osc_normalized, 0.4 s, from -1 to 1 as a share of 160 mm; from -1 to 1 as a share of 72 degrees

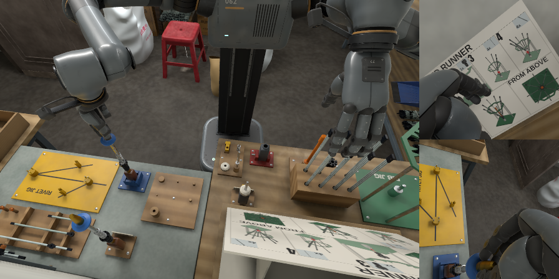R 545 -383 295, 19 19 -96, -66 -70 -27, 11, tips 16 32 123, 25 61 125, 6 58 125, -14 43 56. L 590 142 429, 0 0 -100, -100 0 0, 96, tips 17 13 122, 29 -106 123, 6 -107 125, -18 -107 121. Base. Camera 887 -69 778, -58 -6 -82, -8 100 -1

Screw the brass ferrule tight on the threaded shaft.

[-0.011, 0.002, 0.002, -0.001, 0.001, 0.143, 0.44, 0.005, -0.045, 0.001, 0.007, 0.058, 0.004, 0.000, 0.055, 0.000, -0.001, -0.007, 0.032, 0.000, 0.000, 0.000, 0.000, 0.000, 0.000, -1.00, 0.000, 0.000, 0.000, 0.000, 0.000, 0.000, 0.000, 0.000, 0.000, 0.000, 0.000, 0.000, 0.000, 0.000, 0.000]
